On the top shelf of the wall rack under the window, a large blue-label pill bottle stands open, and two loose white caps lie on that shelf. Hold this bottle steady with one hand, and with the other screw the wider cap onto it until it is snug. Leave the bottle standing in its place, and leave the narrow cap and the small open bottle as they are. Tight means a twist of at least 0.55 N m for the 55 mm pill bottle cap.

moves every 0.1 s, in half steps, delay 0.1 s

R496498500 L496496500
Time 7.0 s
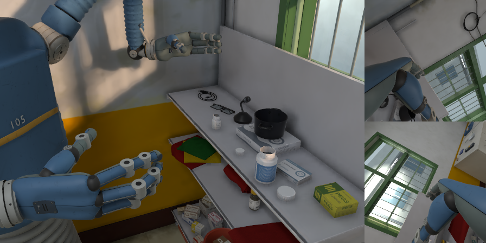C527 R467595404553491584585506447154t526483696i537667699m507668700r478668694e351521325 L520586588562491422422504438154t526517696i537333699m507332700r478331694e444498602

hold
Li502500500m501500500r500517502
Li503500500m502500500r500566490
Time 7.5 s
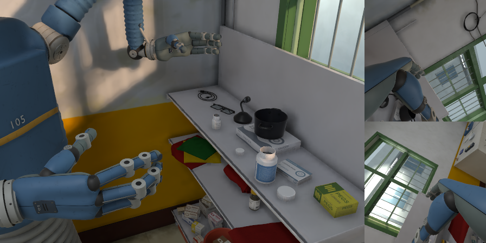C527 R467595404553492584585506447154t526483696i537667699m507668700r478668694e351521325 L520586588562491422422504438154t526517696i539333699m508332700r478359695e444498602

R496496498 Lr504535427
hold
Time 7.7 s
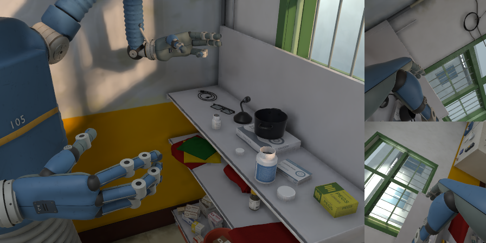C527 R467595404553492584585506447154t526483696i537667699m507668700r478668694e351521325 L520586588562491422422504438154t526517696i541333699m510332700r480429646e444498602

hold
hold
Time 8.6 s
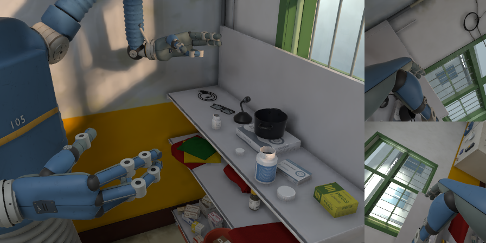C527 R467595404553492584585506447154t526483696i541667699m510668700r480571646e351521325 L520586588562491422422504438154t526518696i541333699m511332700r482435607e444498602

Rr500500489
Rt500501500i501498501m500499500 Lt500499500i500501501m500501500
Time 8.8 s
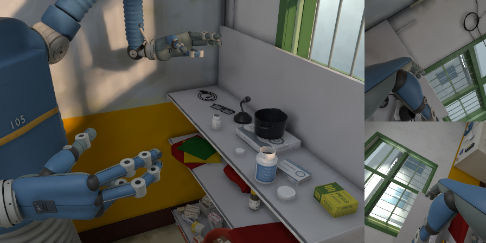C527 R467595404553492584585506447154t526482696i541667699m511668700r482565609e351521325 L520586588562491422422504438154t526518696i541333699m511332700r482435607e444498602

R502500504t500509502i501487501m500491500 L499498492504500500500t500491502i500513501m500509500
R511506511498502502500t500514502i500485501m500488500 L505502480508500499500t500486502i500515501m500512500
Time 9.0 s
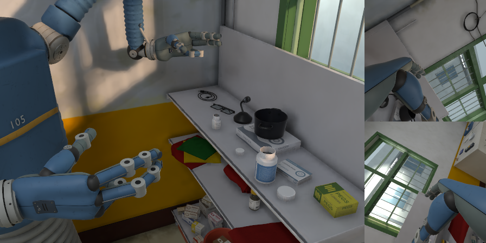C527 R467595404553492584585506447154t526482696i541667699m511668700r482565607e351521325 L520586588562491422422504438154t526518696i541333699m511333700r482435607e444498602

R528516526492506505500t500514502i500489500m500488500 L517510457518500499500t500486501i500511500m500512500
R547526541487510511500t500508500i500490499m500488500 L529518432528500498500i500510499m500512500
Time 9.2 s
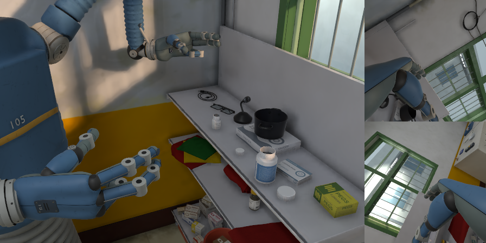C527 R468595405553492584585506447142t526489698i542654700m511660700r481564607e353521326 L520587587562493422422506438142t526511698i541346700m511340700r482435607e444497601

R564536559483514515500i500489500m500488500 L539526411536500499500t500496500i500511500m500512500
R575542568481516517500t500500498i500489500m500488500 L543530399542500499500i500512500m500512500
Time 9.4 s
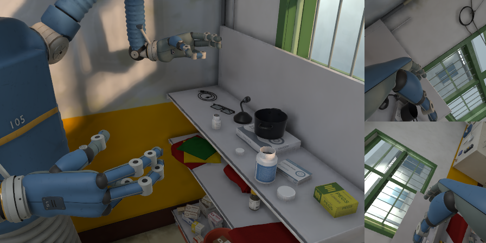C527 R472598408556497583583506444127t527498700i542649700m511653700r481564607e359520329 L523589581562499421422511438128t526502700i541350700m511347699r482435607e447497598

R581546574481516517500t500504498i500494500m500488500e633466608 L546532393544502501500t500497498i501513500m500512500
R581544574481516517500t500510500i500495500m500495500 L546530389546502503500t500490500i501512500m500512500
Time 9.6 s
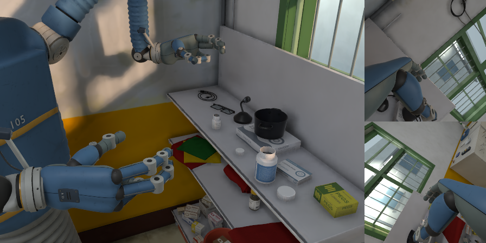C527 R480602414560504580580507440118t527499698i542641700m511644700r481564607e369517336 L527593572562508422422519440118t527501698i541359700m511356699r482435607e450497591

R581546576479516519500t500511500i500496500m500495500 L546530387546502505500t500488500i500505500m500512500e532484364
R581544574479518519500t500511500m500497500 L546530385546502507500t500489500i500505500m500505500e523484349
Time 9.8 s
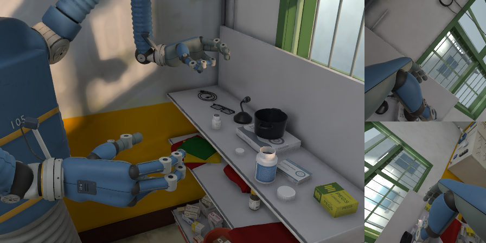C527 R488607420563512577577508436109t527503698i542638700m511638700r481564607e381514346 L532597562562520424422527444106t527497698i542367700m511363700r482435607e453496582

R581544576479518519500t500506500i500496500m500494499r500500498 L549532383545502509500t500490500m500505500
R581544576479518519500t500502500i500499500m500498500r501500500 L551532381545502511500t500489500
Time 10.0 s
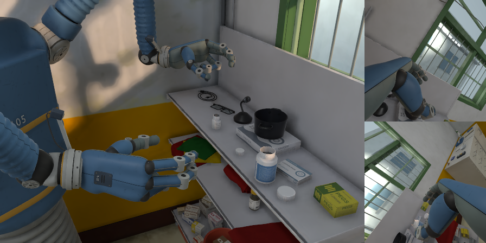C527 R496612427566520573573508432100t527510698i542636700m511637700r481564607e391511358 L537601552561532427421533448094t527489698i542369700m511369700r482435607e455494569

R583542578477518518500t500504500i500497500m500498500r501500500 L551532381545504513500t500498500i500502500m500503500r500500499
R583542576477516518500t500514500i500494500m500494500r500501497 L551532381545506515500t500489500i499507500m500507499r500499496
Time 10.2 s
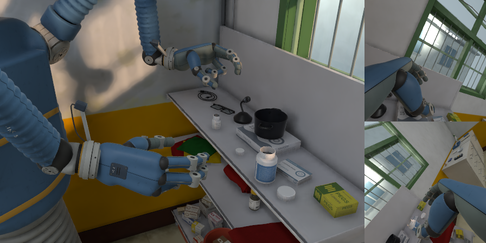C527 R504617433568528568569507428095t527513698i542634700m511634699r482564606e399510371 L542605542559543432420538454086t527483698i542372700m511371700r482435607e455492555

R585542576477518516500t500502500i500499500m500499500r499500500 L553530383543506517500t500499500i500501500m500501500r499500500e466498333
R585544576479518517500i500503500m500503500 L553530383543508519500t500490499i500503499m500503499r500500499e459504341
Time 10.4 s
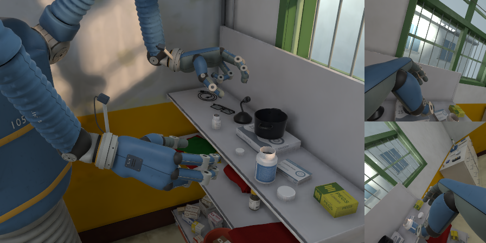C527 R512622440569537562565506424089t527517698i542632700m511632699r482565605e405508385 L547609531555555438417540461081t527480698i542374700m511374699r482435605e453491541

R585544578479518517500e551536630 L553528383541508521500t500502500i500496500m500496501r500501503e458512357
R583544576479516517500t500497500r500500501e552562580 L552528385540510523500e463518377
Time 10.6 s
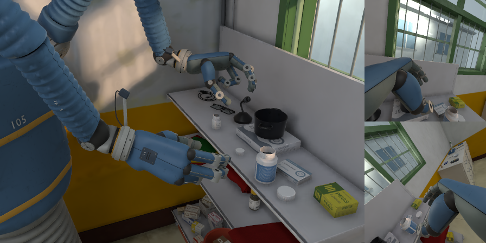C527 R520627446570544556560504420089t527518698i542632700m511632699r481565605e410509400 L552614521550566444413539468076t527476698i542375699m511375699r481435605e449491527

R579546570483512513500e556588532 L552528387538512523500t500504500
R574548561489508509500e560610498 L554526388538514523500
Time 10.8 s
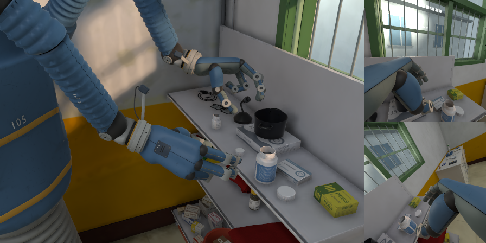C527 R529632453570551549556502417093t527516698i542634700m511635699r481564606e414513408 L556618511542576451409535476078t526477698i542373700m511373700r482436606e445491516

R561544544494506506500e554614478 L554528390536514523500
R544530529e540592477 L554526394535516521500
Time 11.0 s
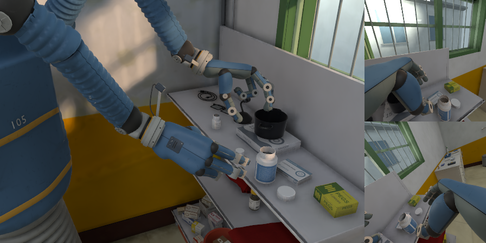C527 R536637459570556545553501416094t527515698i542635700m511635699r481565606e419521409 L561622501533585458406529485080t526478698i541372700m511372700r482436607e443493510

R523516514 L552528395535518521500
L551528397533520520500
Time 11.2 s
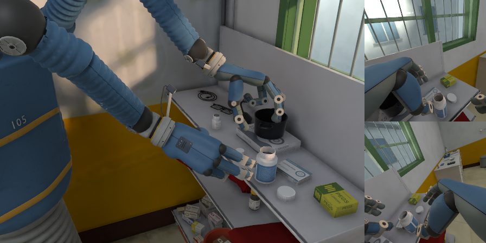C527 R541641462569558542552500415094t527515698i542635700m511635699r481565606e423529407 L566626491523591467403522493081t526478698i541372700m511372700r482436607e444494508

L554534396531520518500
L556542396529518516500
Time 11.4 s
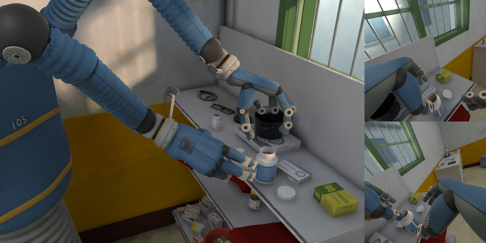C527 R542642463570558543552500415094t527515698i542635700m511635699r481565606e423532407 L569630482513596476401514502081t526478698i541372700m511372700r482436607e449496513

L553552402527516512500
L548560411524512506500
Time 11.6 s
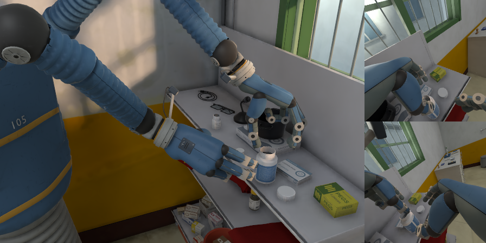C527 R542642463570558543552500415094t527515698i542635700m511635699r481565606e423532407 L574635472505599486401506509081t526478698i541372700m511372700r482436607e458501521

R498496496 L537556430516508501500
L524542450510506497500
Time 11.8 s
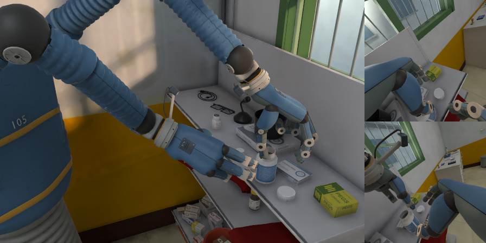C527 R542642463570558543552500415094t527515698i542635700m511635699r481565606e423532407 L578641465499600495401500514081t527478698i541372700m511372700r482436607e466512521

L514520475
R494494502
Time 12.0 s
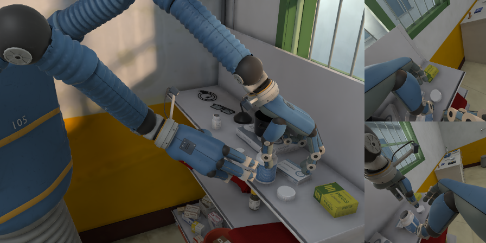C527 R543642463570557543552500415094t527515698i542635700m511635699r481565606e423532407 L581646459498600500401498516081t527478698i541372700m511372700r482436607e469519517

hold
L500494502
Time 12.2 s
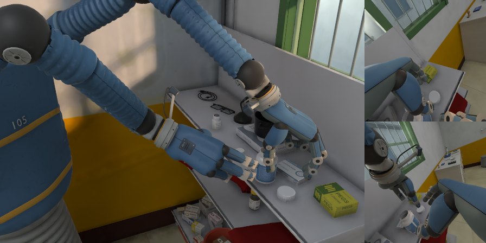C527 R542642463570557543552500415094t527515698i542635700m511635699r481565606e423531406 L582647458499600501401499516081t527478698i541372700m511372700r482436607e470520516

hold
L498498498500500500500
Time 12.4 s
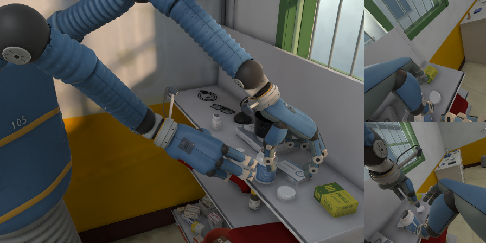C527 R542642463570557543552500415094t527515698i542635700m511635699r481565606e423531407 L582647458500600500401500516081t527478698i541372700m511372700r482436607e469520515

hold
R496496498
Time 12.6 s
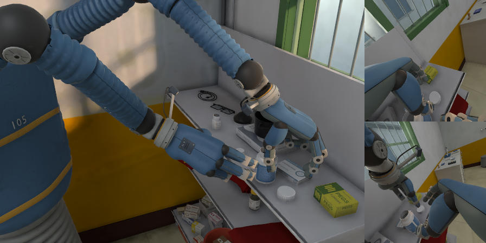C527 R542642463570557543552500415094t527515698i542635700m511635699r481565606e423532407 L582647458500600500401500516081t527478698i541372700m511372700r482436607e469520515

R494494498
R494492498
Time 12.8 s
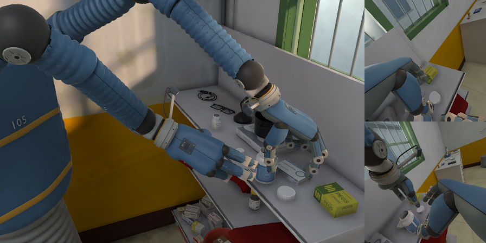C527 R542642463570557543552500415094t527515698i542635700m511635699r481565606e423532406 L582647458500600500401500516081t527478698i541372700m511372700r482436607e470520516

hold
hold
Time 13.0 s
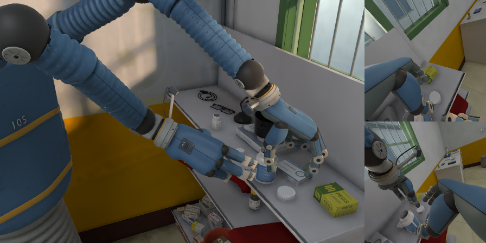C527 R542641463570557543552500415094t527515698i542635700m511635699r481565606e423531406 L582647458500600500401500516081t527478698i541372700m511372700r482436607e470520516

hold
L496506498t500497500i500501500m500501499r500500499
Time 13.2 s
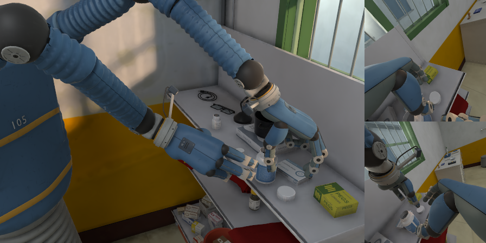C527 R542641463570557543552500415094t527515698i542635700m511635699r481565606e423531406 L582647458500600500401500516081t527478698i541372700m511372700r482436607e470520516

L494518496t500494500i500502500m500503499r500499497
L494542496t500498500i500501500m500501500r500499500
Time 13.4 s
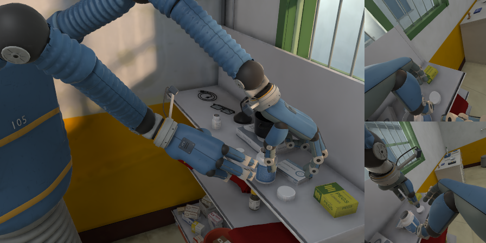C527 R542641463570557543552500415094t527515698i542635700m511635699r481565606e423531406 L582648458500600500401500516079t527477698i541373700m511373699r482436606e470520516

L494560494t500496500i500502500m500503500r500500499
L494568496t500502500i500501500m501500500r500500502
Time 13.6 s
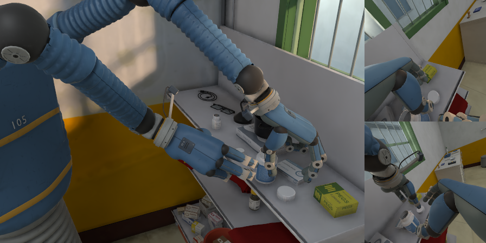C527 R542641463570557543552500415094t527515698i542635700m511635699r481565606e423531406 L582652458500600500401500516075t527475698i541374700m511374699r482435606e470522514

L494566496t500497500i500504500m500504500
L496550500t500496500i500505500m500505500r500500501
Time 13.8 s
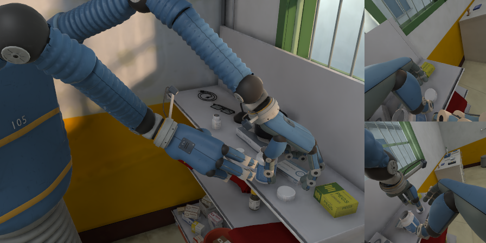C527 R542641463570557543552500415094t527515698i542635700m511635699r481565606e423531406 L582659457499600500401499517074t527474698i541374700m511375699r482435606e471527512

L494538500i500505500
L494526500t500496500i500505500m500505500
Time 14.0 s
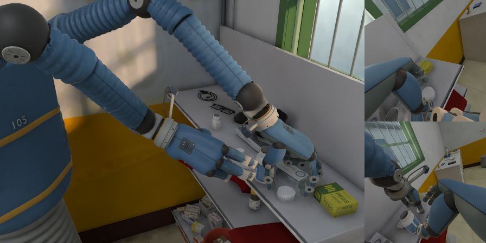C527 R542641463570557543552500415094t527515698i542635700m511635699r481565606e423531406 L582664458499600500401499516068t527471698i541378700m511379699r482435607e472530510

L494520500t500497500i500505500m500505500
L496510498t499497500i500505500m500505500
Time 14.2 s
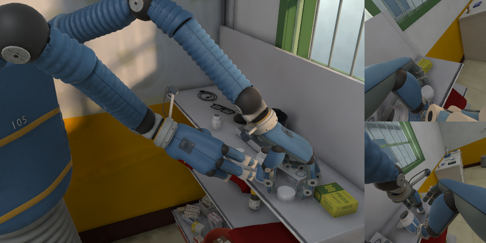C527 R542641463570557543552500415094t527515698i542635700m511635699r481565606e423531406 L582667458500600500401500516063t527470698i541381700m511381699r482435607e472532509

L496504498t499497500i500505500m500505500
Lt500496500i500505500m500505500
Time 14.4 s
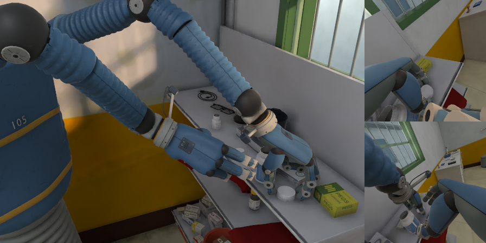C527 R542641463570557543552500415094t527515698i542635700m511635699r481565606e423531406 L582668458500600500401500516058t527468698i541384700m511385699r482435607e472533508

Lt500496500i500505500m500505500
Lt500496500i500505500m500505500
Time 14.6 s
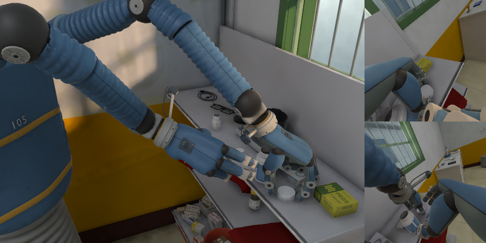C527 R542641463570557543552500415094t527515698i542635700m511635699r481565606e423531406 L582668458500600500401500516053t526466698i541388700m511388699r482435607e472533508

Lt500496500i500505500m500505500
Lt500501500i500505500m500499500
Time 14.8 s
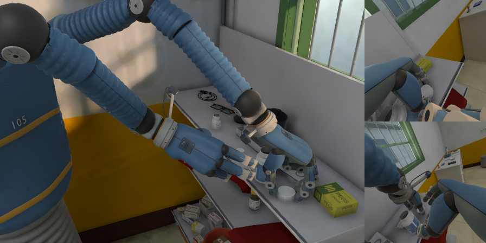C527 R542641463570557543552500415094t527515698i542635700m511635699r481565606e423531406 L582668458500600500401500516049t527465698i541390700m511390700r482435607e472533508

Lt500494499i500502499m500502499r500500499
Lt501481496i499507498m500507497r500500496
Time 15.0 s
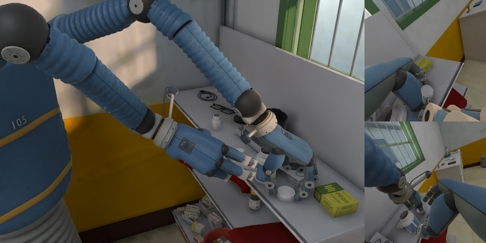C527 R542641463570557543552500415094t527515698i542635700m511635699r481565606e423531406 L582668458500600500401500516049t526466698i542392700m511390700r482435607e472533508

Lt502470493i499512497m500513496r500500495
Lt503469492i498514496m500514495r500500495
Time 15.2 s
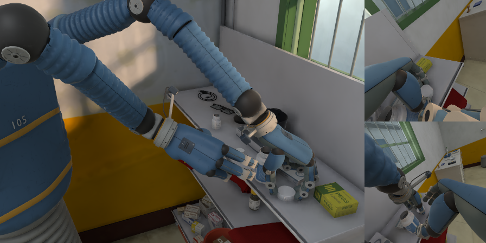C527 R542641463570557543552500415094t527515698i542635700m511635699r481565606e423531406 L582668458500600500401500516046t527463698i542392700m511391699r482435604e472533508

L494494498t503469492i498516496m499516495r500500495
L490492497r500500495
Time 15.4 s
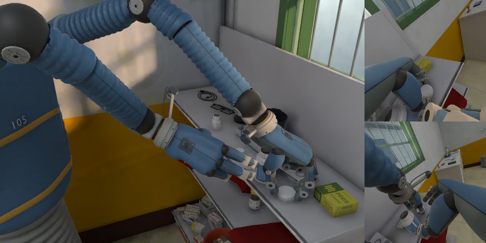C527 R542641463570557543552500415094t527515698i542635700m511635699r481565606e423531406 L582668458500600500401500516045t527462697i542392699m511391699r482435601e472533507

Lr500499496
Lr500499496
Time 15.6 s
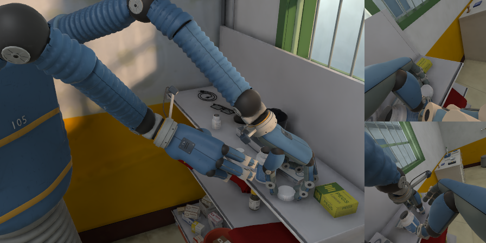C527 R542641463570557543552500415094t527515698i542635700m511635699r481565606e423531406 L582668458500600500401500516044t527462698i542392699m510392699r482435598e472533507

Lr500499496
Lt502469492r500499496
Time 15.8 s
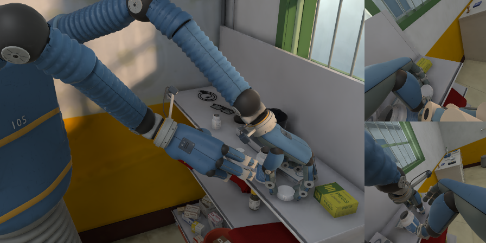C527 R542641463570557543552500415094t527515698i542635700m511635699r481565606e423531406 L581668457500600500401500516044t527462698i542392699m510392699r482434595e472532507

hold
L496494498r500498497
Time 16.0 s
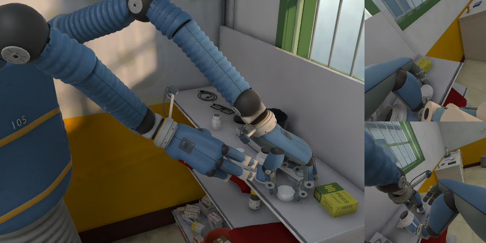C527 R542641463570557543552500415094t527515698i542635700m511635699r481565606e423531406 L581668458500600500401500516044t527462698i542392699m510392699r482433593e472532507

L494482498500498500500
L494466498500494500500
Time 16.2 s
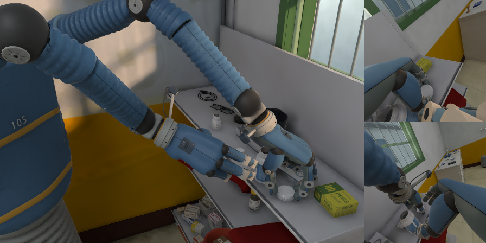C527 R542641463570557543552500415094t527515698i542635700m511635699r481565606e423531406 L581668458500600500401500516044t527462698i542392699m510392699r482432591e472532507

L494434498500488500500e497488508
L494404498500482500500e489472507
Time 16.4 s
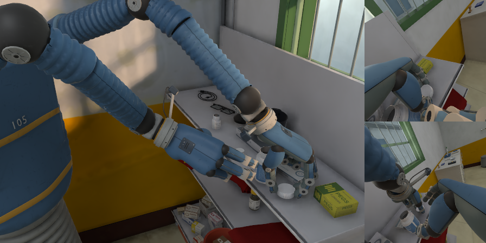C527 R542641463570557543552500415094t527515698i542635700m511635699r481565606e423531406 L581666458500600500401500515044t527462698i542392699m510392699r482432590e471531507

R504502502 L494380502500474500500e482462503
R513510509 L489374507502468500500e476460496
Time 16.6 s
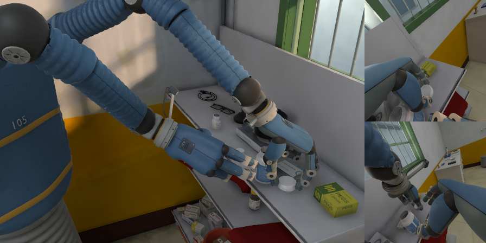C527 R542641463570557543552500415094t527515698i542635700m511635699r481565606e423531406 L581656458500600499400500508044t527462698i542392699m510392699r482432590e469526507

R535526521e526570504 L485392517502462500500e475470486
R552540532e532596504 L480416525502458500500
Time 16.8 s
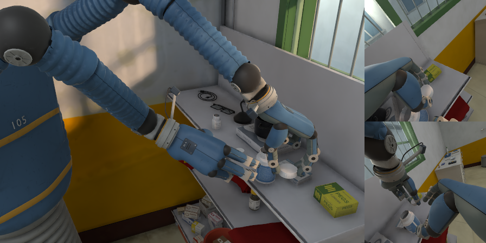C527 R544643464570557543552500415094t527515698i542635700m511635699r481565606e424532407 L581644459501600499400501497044t527462698i542392699m510392699r482432590e465520506

R569554539e538632505 L477442534502454502500
R577558546500500498500e535646515 L477460538502454502500
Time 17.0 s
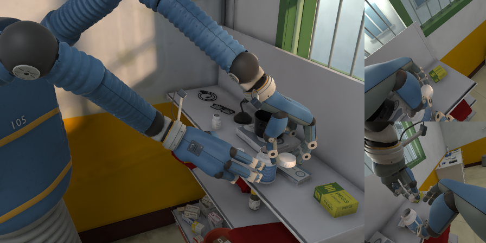C527 R550647467569558543552500415094t527515698i542635700m511635699r481565606e426539407 L579638461501600499402501483044t527462698i542392699m510392699r482432590e461515504

R571556543e527642520 L475472542502454502500
R559548538t500503500i500497500m500497500e518630525 L471482544502456502500
